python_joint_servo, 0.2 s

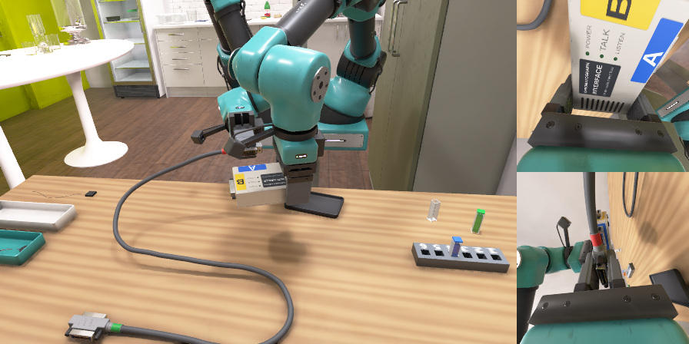R joints -19 41 129 5 -67 69, 630 -74 150, 94 30 -15, -14 -5 -99, 16. L joints -21 58 66 -13 71 -44, 725 25 131, -14 -5 -99, -94 -29 15, 75. Camera 1245 63 434, -86 -16 -48, -16 99 -5
right.servo_j([-0.325, 0.723, 2.258, 0.094, -1.165, 1.211])
right.gripper.move(0.016)
left.servo_j([-0.367, 1.006, 1.145, -0.233, 1.245, -0.774])
left.gripper.move(0.075)

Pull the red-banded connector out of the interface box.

right.servo_j([-0.325, 0.723, 2.257, 0.095, -1.165, 1.208])
right.gripper.move(0.000)
left.servo_j([-0.367, 1.004, 1.145, -0.230, 1.244, -0.776])
left.gripper.move(0.065)
